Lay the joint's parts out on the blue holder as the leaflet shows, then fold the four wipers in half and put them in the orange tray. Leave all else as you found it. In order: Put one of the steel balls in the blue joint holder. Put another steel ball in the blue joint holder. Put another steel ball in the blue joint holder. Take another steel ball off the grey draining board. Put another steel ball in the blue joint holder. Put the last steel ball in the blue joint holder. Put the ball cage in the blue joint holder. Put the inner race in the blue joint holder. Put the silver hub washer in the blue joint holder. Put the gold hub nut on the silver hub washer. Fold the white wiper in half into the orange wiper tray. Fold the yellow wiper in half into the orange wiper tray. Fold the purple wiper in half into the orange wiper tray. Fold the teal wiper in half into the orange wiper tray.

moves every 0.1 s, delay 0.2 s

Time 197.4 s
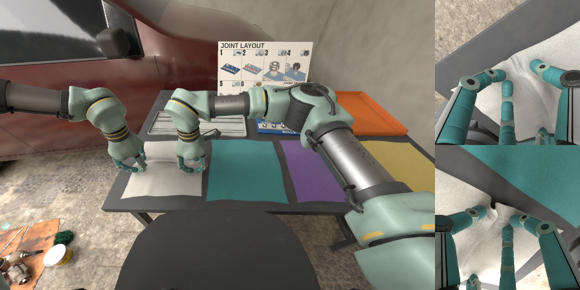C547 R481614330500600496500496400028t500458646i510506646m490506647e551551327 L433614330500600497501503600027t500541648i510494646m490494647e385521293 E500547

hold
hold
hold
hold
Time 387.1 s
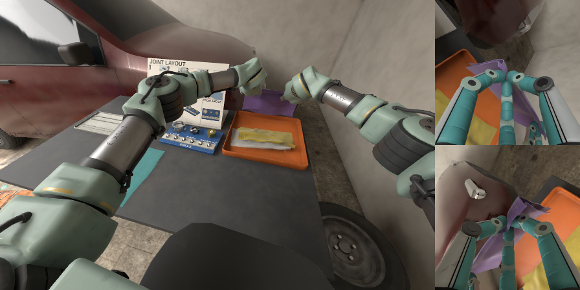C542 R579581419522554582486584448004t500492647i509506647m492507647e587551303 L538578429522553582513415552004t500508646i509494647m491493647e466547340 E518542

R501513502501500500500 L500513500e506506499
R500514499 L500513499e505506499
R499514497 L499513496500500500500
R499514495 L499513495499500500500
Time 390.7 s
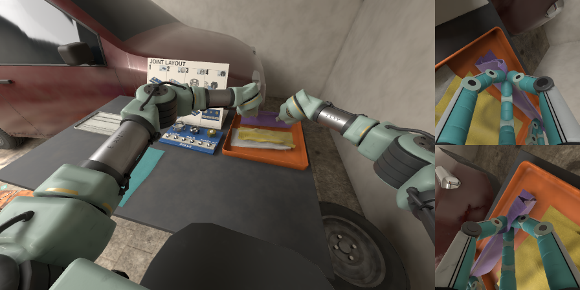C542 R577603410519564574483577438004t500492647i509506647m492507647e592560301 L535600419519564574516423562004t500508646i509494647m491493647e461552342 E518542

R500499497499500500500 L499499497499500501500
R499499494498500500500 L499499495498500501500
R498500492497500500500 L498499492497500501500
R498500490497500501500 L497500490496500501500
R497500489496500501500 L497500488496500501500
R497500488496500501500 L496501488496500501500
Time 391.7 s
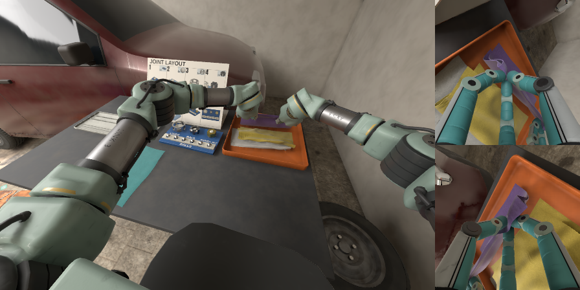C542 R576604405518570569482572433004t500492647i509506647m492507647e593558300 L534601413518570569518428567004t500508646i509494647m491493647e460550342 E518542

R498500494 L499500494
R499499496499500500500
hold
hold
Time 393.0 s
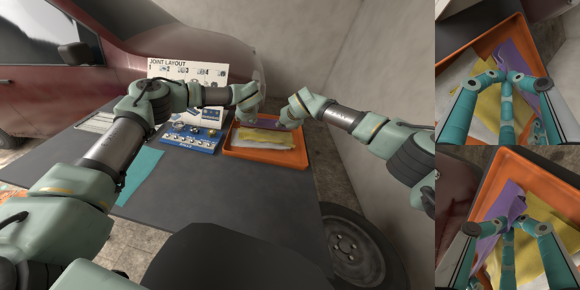C542 R575605401517575564481566427004t500492647i509506647m492507647e595556299 L532603408517575564519434573004t500508646i509494647m491493647e458549342 E518542

R497503490495500502500 L497504490495500501500
R498503491495500501500 L497504490495500501500
R498502492 L497503491496500501500
R499502493497500501500 L498503492497500501500
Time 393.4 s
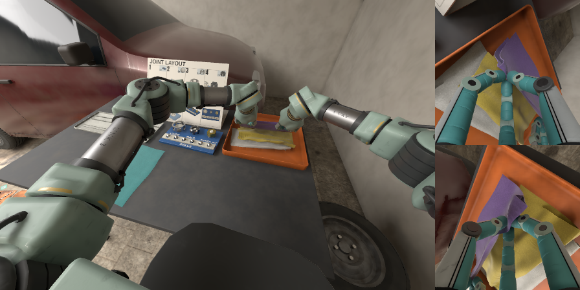C542 R574607398516578560480562424004t500492647i509506647m492507647e595556299 L532605405516578560520438576004t500508646i509494647m491493647e457549342 E518542

hold
hold
hold
hold
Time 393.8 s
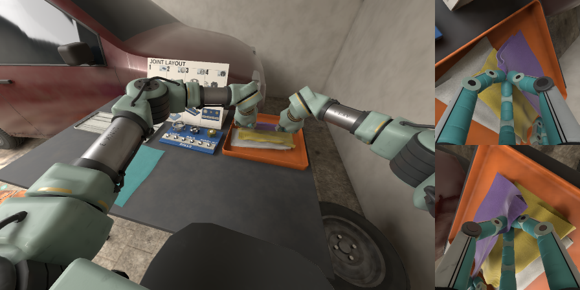C542 R573608396515581557479559422004t500492647i509506647m492507647e596556299 L531606403515581557521441578004t500508646i509494647m491493647e457549342 E518542

R499500498499500500500 L499500498499500500500
R499502496498500500500 L498502496498500501500
R498505495496500500500 L498505494496500501500
R498506494495500501500 L498507493495500502500
R498507493495500501500 L498508493495500502500
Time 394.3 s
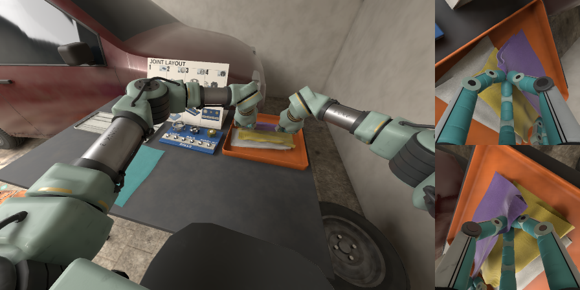C542 R573609395515582556479558421004t500492647i509506647m492507647e595556299 L531607402515582556521442579004t500508646i509494647m491493647e457549342 E518542

R498508493495500501500 L498508493495500502500
R498507494495500501500 L498507493495500501500
R499506495496500501500 L498505494
L499503496498500500500
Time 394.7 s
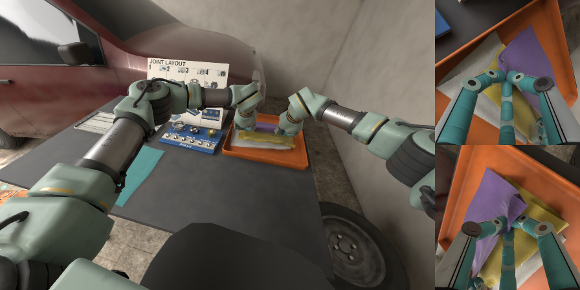C542 R573612394514585551479553418004t500492647i509506647m492507647e595556299 L530610400513585551522448582004t500508646i509494647m491493647e458550342 E518542

hold
hold
hold
Lt500509500i501501500m499501500
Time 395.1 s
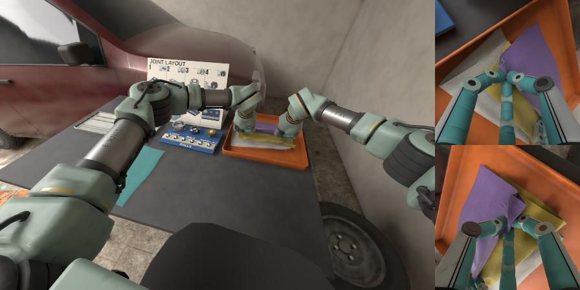C542 R572613393513587548478550416004t500492647i509506647m492507647e594557300 L530612399513586548522450584004t500508646i509494647m491493647e458551342 E518542

Lt500509498
Lt500511499
Lt500515501
Lt500518502
Lt500518502
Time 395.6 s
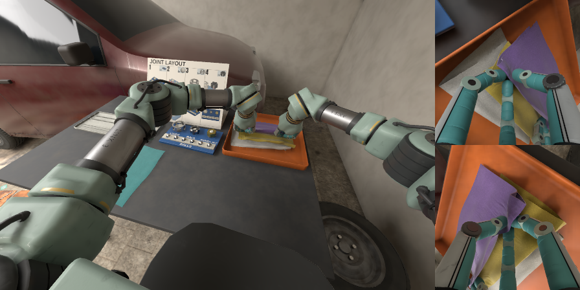C542 R573613393513587548478550416004t500492647i509506647m492507647e594557300 L530612399513586548522450584011t500518645i509495647m490494647e458551342 E518542

Lt500518501
Lt500516500
Lt500511499
hold
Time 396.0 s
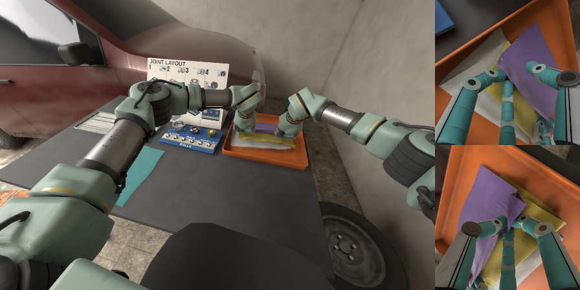C542 R573613393513587548478550416004t500492647i509506647m492507647e594557300 L530612399513586548522450584026t500541648i509495647m490494647e458551342 E518542

hold
hold
Rt500491500i502500500m498499500
Rt500491498
Rt500489499
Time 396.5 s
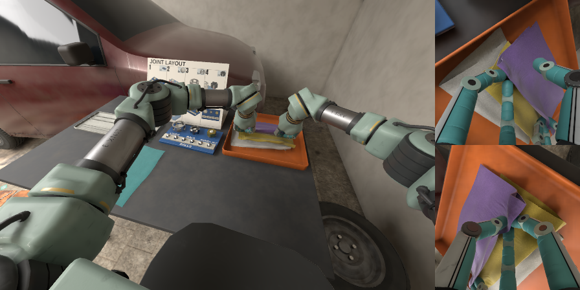C542 R573613393513587548478550416004t500492647i509506647m492507647e594557300 L530612399513586549522450584032t500549647i509495647m490494647e458551342 E518542

Rt500485501
Rt500482502
Rt500482502
Rt500482500
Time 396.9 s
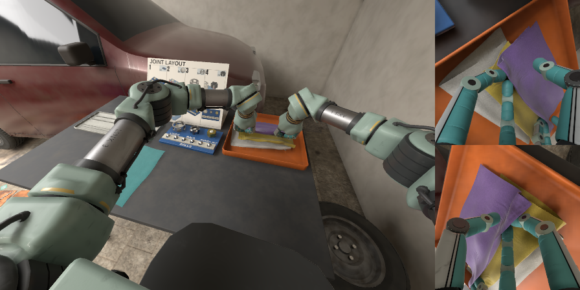C542 R573613393513587548478550416016t500476646i510506647m490506647e594557300 L530612399513586549522450584032t500549647i509495647m490494647e458551342 E518542

Rt500484499
Rt500489499
hold
hold
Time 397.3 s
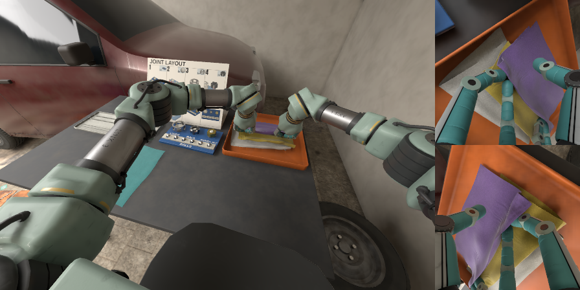C542 R573613393513587548478550416030t500454647i510506647m490506647e594557300 L530612399513586549522450584032t500549647i509495647m490494647e458551342 E518542

hold
R499497496 L499497496
R498495493 L498495493
R497492489 L497492489499500501500
R496488486499501501500 L496488487
R496483484498501501500 L496483485498500501500
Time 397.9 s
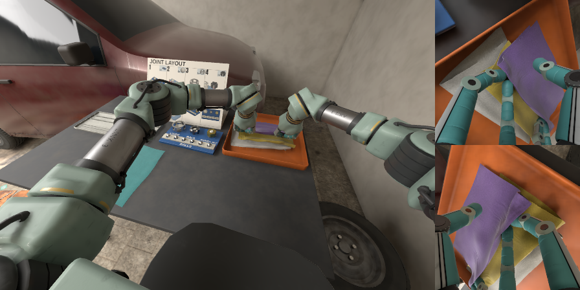C542 R572613392513587548478550416033t500451646i510506647m490506647e594556299 L530612399513586548522450584032t500549647i510495647m490494647e458550342 E518542

R496479483496500501500 L495479484497500501500
R496475484495500501500 L496475484495500501500
R495472484494500502500 L496473483494500501500
R496472485494500502500 L496471485494500501500
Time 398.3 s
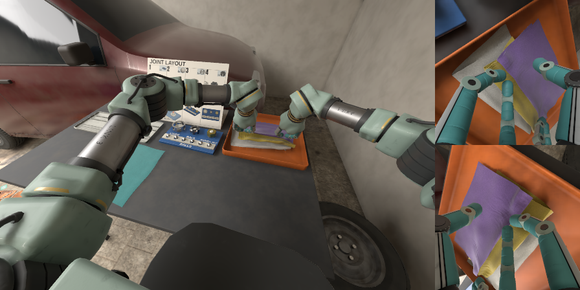C542 R571609388513588547477548416033t500451646i510506647m490506647e597553298 L528607394512587547523452585032t500549647i510495647m490494647e456546342 E518542

R496472486494500502500 L496472486494500502500
R497475487495500501500 L497475488495500502500
R497479489495500501500 L497479489495500502500
R497483491 L498483491
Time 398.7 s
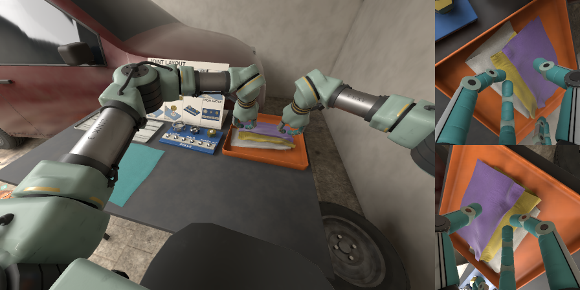C542 R570600383511591541476542413033t500451646i510506647m490506647e598546297 L527598389511591541523458588032t500549647i510495647m490494647e454540341 E518542

R498487493497500501500 L498487493497500501500
L499491496
L499495497
hold
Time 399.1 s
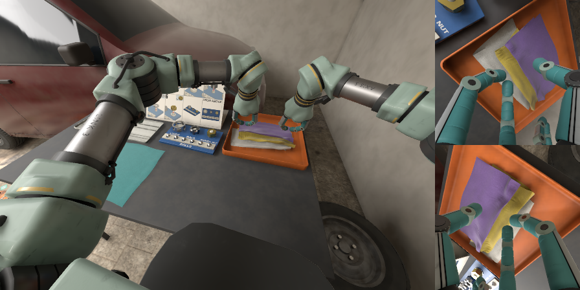C542 R569594380510592537476538411033t500451646i510506647m490506647e597541296 L527592387509593537524462589032t500549647i510495647m490494647e455536340 E518542

hold
hold
R496496495499500500500 L496497496
R493494490498500500500 L492496492499500500500
R488490484497500501500 L486493487497500500500
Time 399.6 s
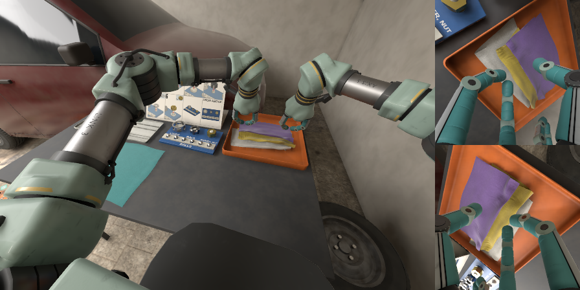C542 R569593380510593536476537410033t500451646i510506647m490506647e597541296 L526592386509593536524463590032t500549647i510495647m490494647e455535340 E518542

R484488479496500501500 L480492482496500500500
R478485474495500501500 L474490478495500501500
R472485471493500502500 L469489474494500502500
R465488469493500502500 L464491472493500502500
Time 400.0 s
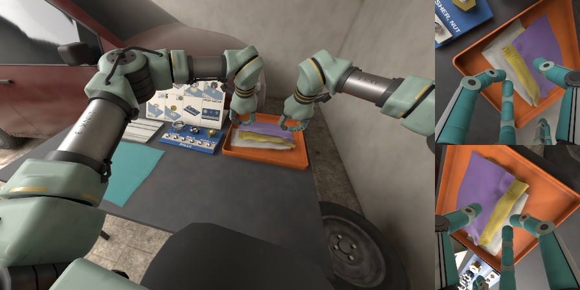C542 R566591375509594533476534409033t500451646i510506647m490506647e597538295 L523590383509594534524465591032t500549647i510495647m490494647e451533339 E518542

R459493469493499502500 L459494471493500502500
R454499470494500501500 L455499472493500501500
R452503472494500501500 L453502474494500501500
R451505473495500501500 L451504475495499501500
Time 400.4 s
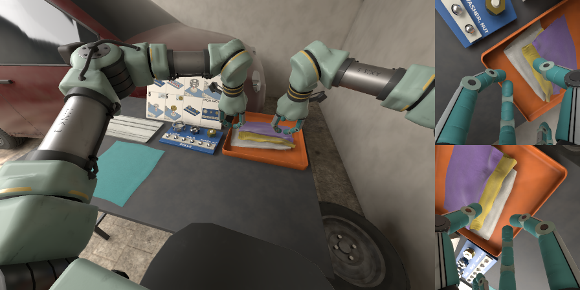C542 R555588366507596526475527407033t500451646i510506647m490506647e595534296 L512588374507596527525472593032t500549647i510495647m490494647e439531338 E518542

R450506473495500502500 L451506475495500502500
R450506473495500502500 L452506474494500502500
R451506473495500502500 L452506474494500502500
R451506473495500502500 L452506475494500502500
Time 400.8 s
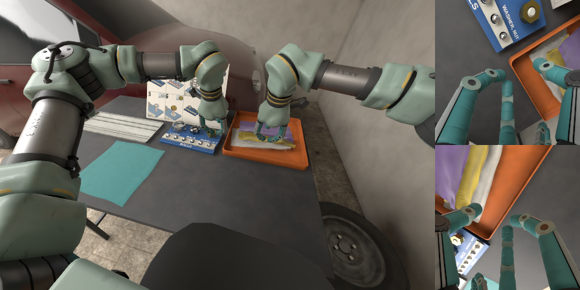C542 R539589357506598520475521406033t500451646i510506647m490506647e589533299 L496589366506597521525478594032t500549647i510495647m490494647e424531335 E518542

R451506473494500502500 L452506475495500502500
R451507473494500502500 L452507475495500502500
R451507474495500501500e466511512 L452507475495500502500
R451509474495500501500 L453508476495500502500
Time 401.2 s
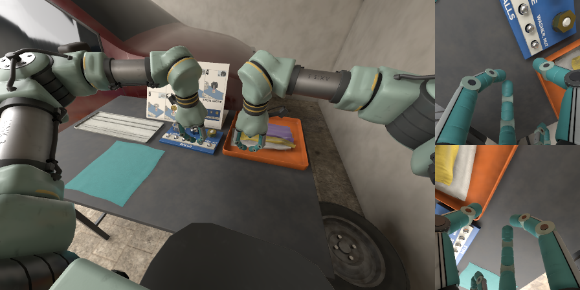C542 R523592348504599514475515404033t500451646i510506647m490506647e580534302 L480592357505599515525484596032t500549647i510495647m490494647e409533330 E518542

R451511475496500501500 L453510477495500502500
R452515476495500502500 L453514479495500502500
R453517477496500502500 L454517481495500501500
R455517479496500502500 L456518482495500501500
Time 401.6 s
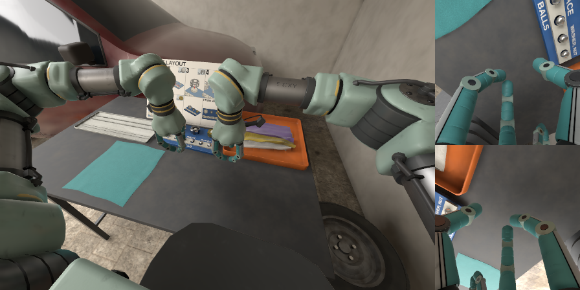C542 R506595340503600509474509404033t500451646i510506647m490506647e569537306 L464595350503600509525490596032t500549647i510495647m490494647e395537322 E518542

R457516480496500501500 L459517483495500501500
R462514482497500501500 L464515486496500501500
R468512484497500501500 L470513488497500501500
R476510488 L477510491498500501500
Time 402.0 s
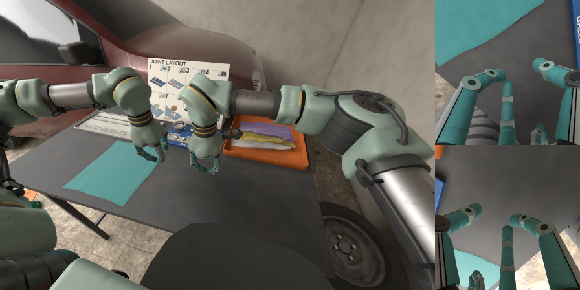C542 R492598330501600504474504404033t500451646i510506647m490506647e558540306 L449598341502600504526496597032t500549647i510495647m490494647e384540310 E518542

R483507491498500501500 L483507492498500501500
R490503494 L490503495
hold
hold
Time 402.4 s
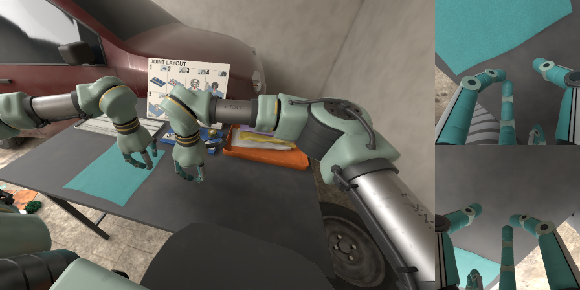C542 R483602326501600501474501403033t500451646i510506647m490506647e550543306 L441602338501600501526499597032t500549647i510495647m490494647e379544304 E518542

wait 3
R501499499
L501499500
hold
hold
R501499499 L501498499
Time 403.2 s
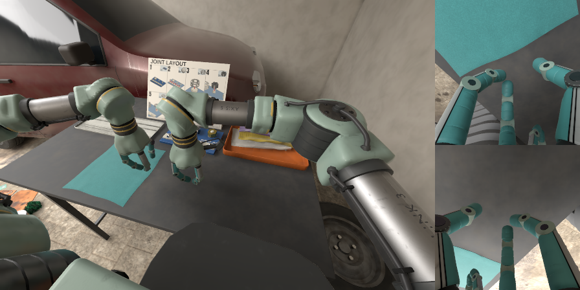C542 R481603325500600500474500403033t500451646i510506647m490506647e549544306 L439603338501600500526500597032t500549647i510495647m490494647e378544303 E518542

R501499499
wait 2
B500506500
B499516500
B498528500
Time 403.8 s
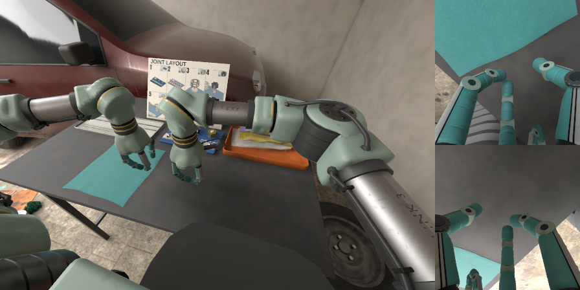C542 R481603326500600500474500403033t500451646i510506647m490506647e549544306 L439603338501600500526500597032t500549647i510495647m490494647e378544303 E518542

B497538500
B497547500
L498500499500500500500 B497552501
L500499499 B497556501
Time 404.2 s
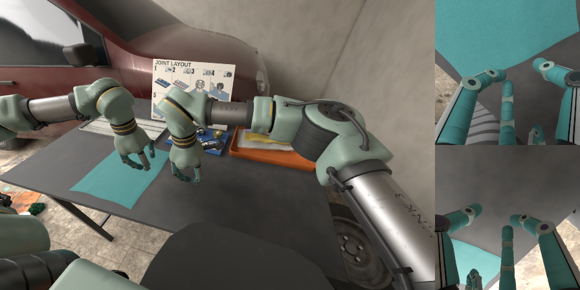C542 R476602328500600500473500404033t500451646i510506647m490506647e543543309 L435602341500600500526500597032t500549647i510495647m490494647e372543306 E518542

B496556500
B496555500
B497550501
B497544501
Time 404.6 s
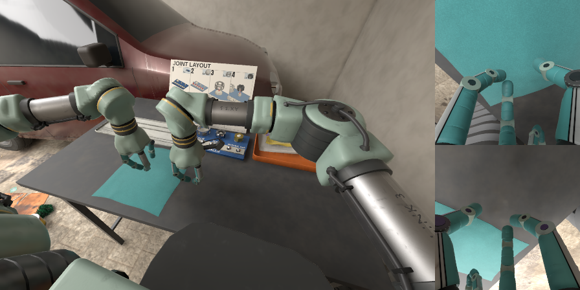C542 R478602327500600500474500403033t500451646i510506647m490506647e546543307 L437603339501600500526500597032t500549647i510495647m490494647e375544304 E518542

B498535500
B498525500
B499514500
hold
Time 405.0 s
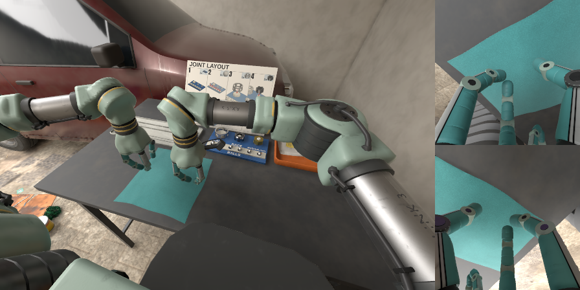C542 R483602328501600500473500404033t500451646i510506647m490506647e551543308 L441602340501600500526500597032t500549647i510495647m490494647e380543306 E518542

hold
hold
hold
hold
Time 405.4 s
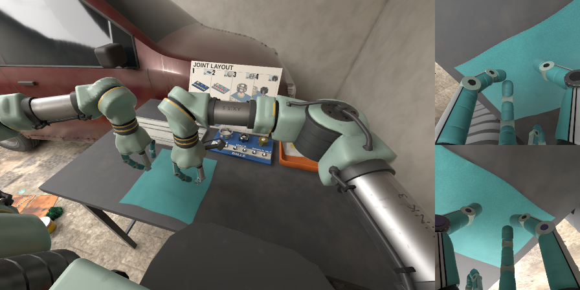C542 R484600327500600500473500404033t500451646i510506647m490506647e552540308 L442600340500600500527500596032t500549647i510495647m490494647e381541307 E518542

hold
hold
hold
hold
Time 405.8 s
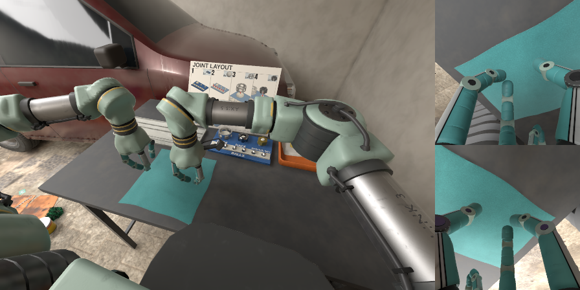C542 R482600328500600500473500404033t500451646i510506647m490506647e550540308 L441600340501600500527500596032t500549647i510495647m490494647e379541306 E518542

hold
hold
R501503499 L500503499
R501508499 L501508499
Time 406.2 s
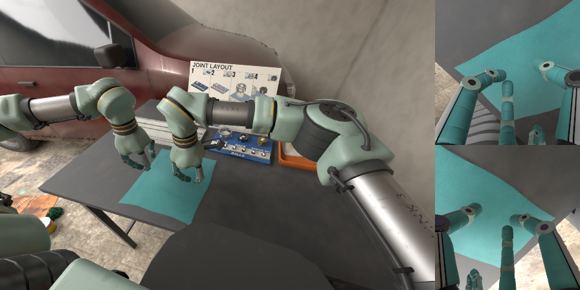C542 R483600328500600500473500404033t500451646i510506647m490506647e550540308 L441600340500600500527500596032t500549647i510495647m490494647e379541306 E518542

R502515500 L501515500
R501520500 L501520501
R501524501 L501523501
R501525500 L501524501
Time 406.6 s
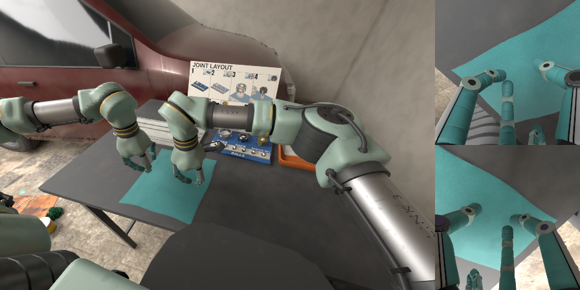C542 R483603328500600500473500404033t500451646i510506647m490506647e550542308 L441603340500600500527500596032t500549647i510495647m490494647e380542307 E518542

R501521501 L501520500
R502516500 L501516500
R501509499 L501509499500500501500
R501504499
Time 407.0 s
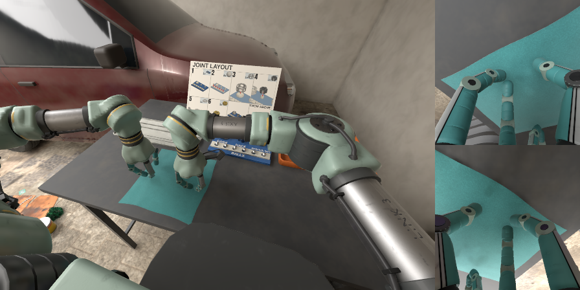C542 R483610328500600500473500404033t500451646i510506647m490506647e550548308 L441611341500600500527500596032t500549647i510495647m490494647e380545307 E518542

hold
L501498499
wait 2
R501499499 L501499499
R501501499500500501500 L501500499
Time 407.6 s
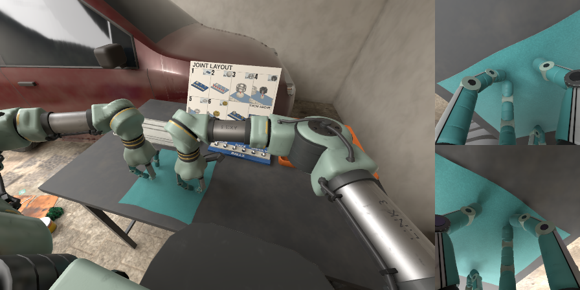C542 R483613329500600500473500404033t500451646i510506647m490506647e550549309 L441613341500600500527501596032t500549647i510495647m490494647e380545308 E518542

R501502498 L501502499500501500500
R501503498 L501503499
hold
L501501499
hold
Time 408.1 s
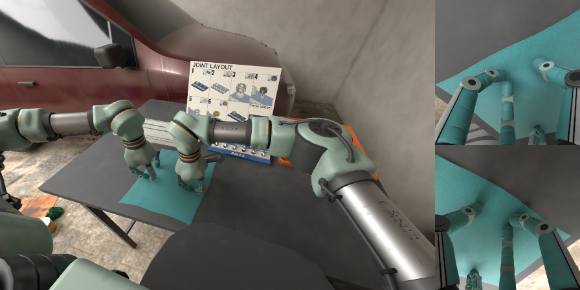C542 R483614329499600500473500404032t500451646i510506647m490506647e551550309 L442614341500600499527501596032t500549647i510495647m490494647e381545308 E518542

hold
Lt500489500
Lt500487500
hold
hold
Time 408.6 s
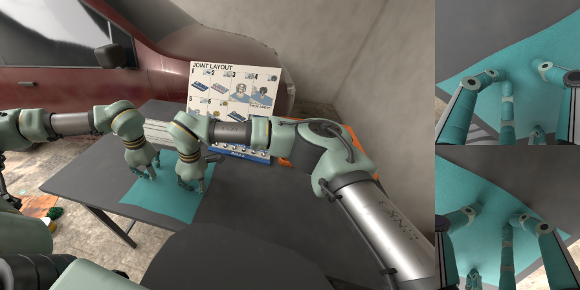C542 R483614329499600500473500404032t500451646i510506647m490506647e551550309 L442614342500600499527501596028t500544647i510495647m490494647e381546309 E518542

hold
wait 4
Rt500518501
Rt500517501
Rt500517500
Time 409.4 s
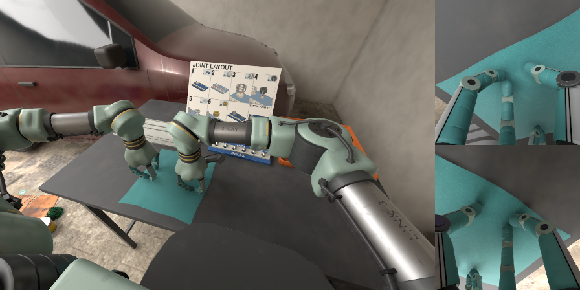C542 R483614329499600500473500404032t500452646i510506647m490506647e551550309 L442614342500600499527501596023t500536647i510494647m490494647e381546309 E518542

Rt500513499
R500501498
hold
hold
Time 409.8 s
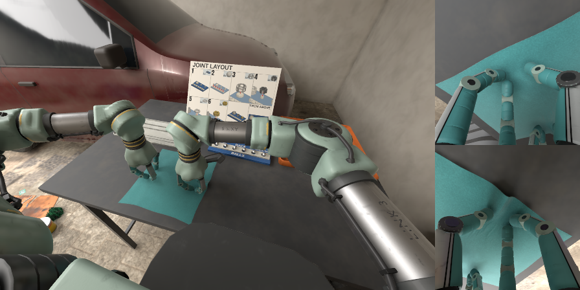C542 R483614329499600500473500404021t500468648i510506647m490506647e551550309 L442614342500600499527501596023t500536647i510494647m490494647e381546309 E518542

hold
hold
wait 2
Lt500489500
hold
